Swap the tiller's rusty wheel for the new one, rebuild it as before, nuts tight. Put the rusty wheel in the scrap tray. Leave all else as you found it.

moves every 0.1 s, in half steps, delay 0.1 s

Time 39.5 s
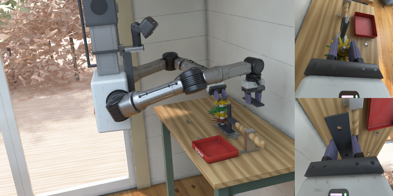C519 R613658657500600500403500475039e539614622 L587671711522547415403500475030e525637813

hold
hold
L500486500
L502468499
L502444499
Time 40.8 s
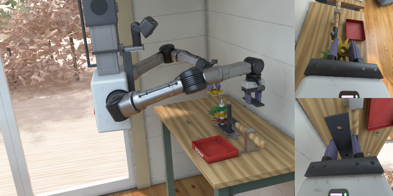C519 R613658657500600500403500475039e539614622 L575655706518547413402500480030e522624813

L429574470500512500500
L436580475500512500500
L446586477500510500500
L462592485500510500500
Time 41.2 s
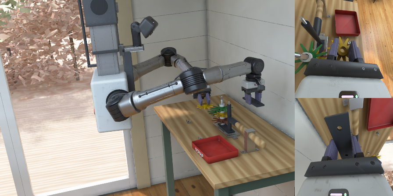C519 R613658657500600500403500475039e539614622 L561672700511547412401500488030e523630813

L477598490500508500500
L489600496
L496594498
L500576500
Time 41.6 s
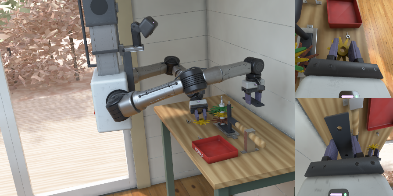C519 R613658657500600500403500475039e539614622 L556694698506547412400500493030e526644812

L501554502
L501534502
L500522500500500500518
L500510500
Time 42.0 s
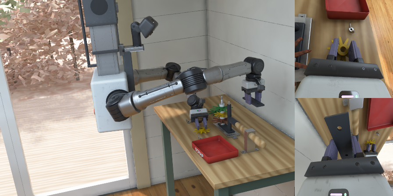C519 R613658657500600500403500475039e539614622 L556705698507547412400500493030e526654811

hold
hold
hold
hold
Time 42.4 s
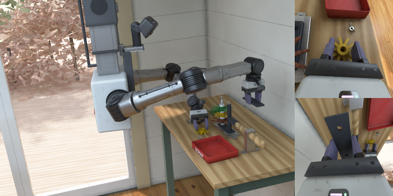C519 R613658657500600500403500475039e539614622 L556706698507547412400500493048e526655811

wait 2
L502484512
L500464526
L497440544
L497422554e467448552
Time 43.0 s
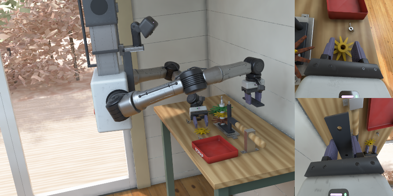C519 R613658657500600500403500475039e539614622 L556700702507547412400500493048e524653813

L501412561
L508410563
L526414561
L548424556
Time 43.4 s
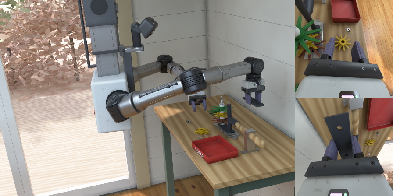C519 R613658657500600500403500475039e539614623 L557681716507547412400500492048e516643825

L574450541
L596476520
L602504492e547520449
L594522470e555518435
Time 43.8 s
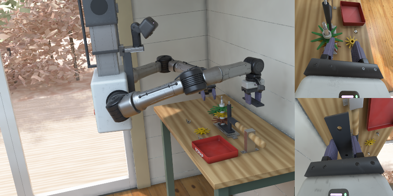C519 R613658657500600500403500475039e539614623 L574672723506547412400500493048e515644826

L563532454
L531534449
L513524459
L506516472
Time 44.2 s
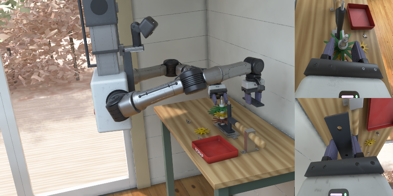C519 R613658657500600500403500475039e539614622 L586678713506547412400500493048e525648813

L500510487
L499504496
hold
L500500500500500500460
L500500500500500500460
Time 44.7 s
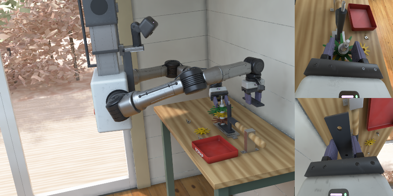C519 R613658657500600500403500475039e539614622 L586679711507547412400500493048e527649810

L500500500500500500460
hold
L500500500500500500460
L500500500500500500466
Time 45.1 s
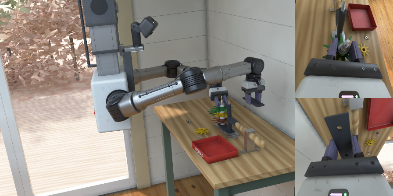C519 R613658657500600500403500475039e539614622 L586679711507547412400500493031e527649810

hold
hold
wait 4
L500486500
L500466500
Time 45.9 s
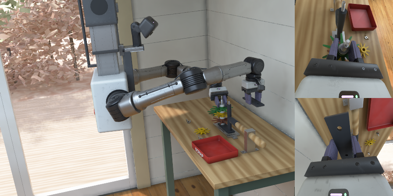C519 R613658657500600500403500475039e539614622 L586679711507547412400500493031e527649810

L500438500
L500416500e500464500
L500400500e500458497
L500400503
